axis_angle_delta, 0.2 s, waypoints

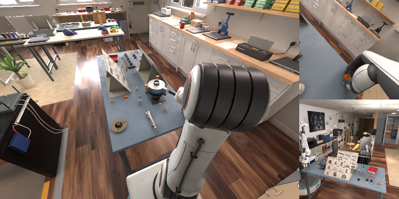R 412 -327 24, 1 0 -100, 28 -96 0, 17, tips 22 47 176, 34 85 178, 9 85 178, -14 57 86, -30 57 77. Base. Head -22 45. Camera 16 125 689, 66 -27 -71, -37 -93 0

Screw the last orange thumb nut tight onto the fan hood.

position: 0.0 0.0 0.1; gripper: 0.2; thumb: 0.0 1.5 -0.4; index: -0.1 -0.7 -0.2; middle: 0.0 -0.9 -0.3; ring: -0.1 0.1 -0.4; little: 0.0 0.1 -0.2
base: 0.0 0.0 0.0
